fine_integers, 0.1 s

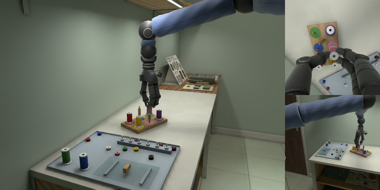R 761 -675 128, -1 0 -100, -81 59 1, 14, tips 0 -18 176, 15 20 178, -15 19 178. Base. Camera 408 299 450, 36 -90 -26, -93 -37 -1
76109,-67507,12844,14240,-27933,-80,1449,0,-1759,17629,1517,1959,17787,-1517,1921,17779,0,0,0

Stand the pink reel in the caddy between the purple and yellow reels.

76156,-67645,11972,14496,-27849,40,0,0,-712,17178,1517,1076,17492,-1517,956,17417,-1,-1,-4
